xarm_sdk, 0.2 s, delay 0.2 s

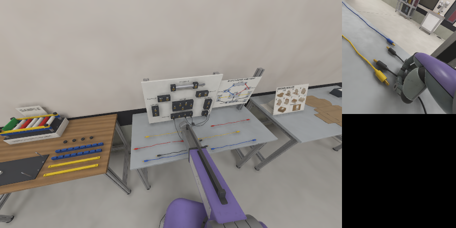R 632 88 -5, 19 -20 -96, -72 -70 0, 0, tips 18 39 103, 20 53 103, 6 35 85, -9 31 77, -18 32 69. Base. Camera 36 189 920, 70 15 -70, 21 -98 0
arm.set_servo_cartesian([632.3, 88.2, -4.6, 180.0, -15.9, -45.8])
arm.set_gripper_position(0)
arm.move_thumb(17.8, 39.4, 103.4)
arm.move_index(20.3, 52.6, 102.9)
arm.move_middle(6.3, 35.5, 85.1)
arm.move_ring(-8.9, 30.9, 77.3)
arm.move_little(-18.1, 31.6, 69.3)
base.move(0.0, 0.0, 0.0)

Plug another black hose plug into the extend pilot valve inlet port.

arm.set_servo_cartesian([632.5, 88.2, -5.0, 180.0, -15.9, -45.8])
arm.move_thumb(18.5, 46.2, 99.4)
arm.move_index(21.9, 45.2, 97.6)
arm.move_middle(6.4, 32.6, 78.6)
arm.move_ring(-8.1, 29.2, 71.0)
arm.move_little(-16.1, 29.7, 62.6)
base.move(0.0, -0.1, 0.0)
